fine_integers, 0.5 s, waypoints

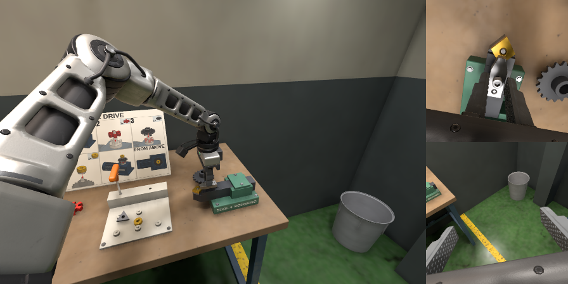R 165 -330 426, 85 23 -47, 32 -94 12, 110. L 502 360 109, 0 0 -100, 61 79 0, 21. Base. Head 36 26. Camera 114 54 495, 72 53 -44, 59 -81 0
16488,-33034,42578,-25858,-5225,-15795,11000,50188,36039,10909,10050,29719,36,2128,0,0,0,6343,4589

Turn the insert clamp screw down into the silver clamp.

16480,-33014,42599,-25856,-5227,-15796,11000,50178,36062,10921,9887,29780,-31,987,0,2,-5,6339,4590
